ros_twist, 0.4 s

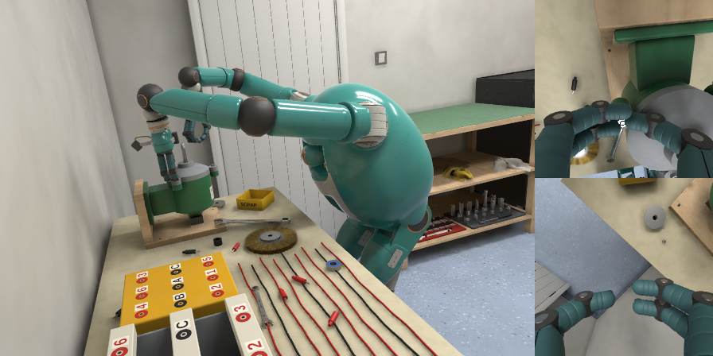R 486 -262 1015, 0 -1 -100, 72 70 -1, 17, tips 0 -18 129, 12 17 130, -12 16 131. L 612 70 986, -6 -10 -99, -16 -98 11, 0, tips 0 9 130, 12 -1 127, -12 -10 131. Base. Camera 631 1170 1282, -25 -92 -29, -95 29 -12

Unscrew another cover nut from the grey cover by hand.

right_twist: {linear: {x: 0.000, y: 0.000, z: 0.000}, angular: {x: 0.00, y: 0.00, z: 0.00}}
right_gripper: {position: 0.017}
right_thumb: {thumb_x: 0.000, thumb_y: 0.000, thumb_z: 0.000}
right_index: {index_x: 0.000, index_y: 0.000, index_z: 0.000}
right_middle: {middle_x: 0.000, middle_y: 0.000, middle_z: 0.000}
left_twist: {linear: {x: -0.004, y: 0.011, z: 0.000}, angular: {x: 0.13, y: 0.22, z: 2.15}}
left_gripper: {position: 0.000}
left_thumb: {thumb_x: 0.000, thumb_y: -0.007, thumb_z: -0.004}
left_index: {index_x: 0.000, index_y: 0.005, index_z: -0.002}
left_middle: {middle_x: 0.000, middle_y: 0.006, middle_z: -0.002}
cmd_vel: {linear: {x: 0.000, y: 0.000}, angular: {z: 0.000}}
